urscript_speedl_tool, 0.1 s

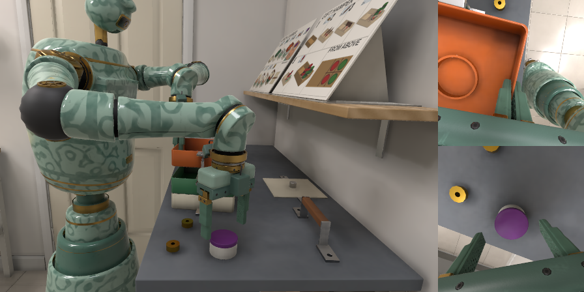R 23 271 490, 0 100 0, 75 0 66, 86. L -110 189 759, -1 97 -23, -100 1 8, 3. Base. Camera 335, 1 22 98, 100 -4 0

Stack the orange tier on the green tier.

speedl(in_tool([0.000, 0.000, 0.000, 0.00, 0.00, 0.00]), a=5) # right
rq_move(57) # right
speedl(in_tool([0.002, 0.006, 0.019, 0.00, 0.00, 0.00]), a=5) # left
rq_move(254) # left
set_base([0.000, 0.000, 0.00])
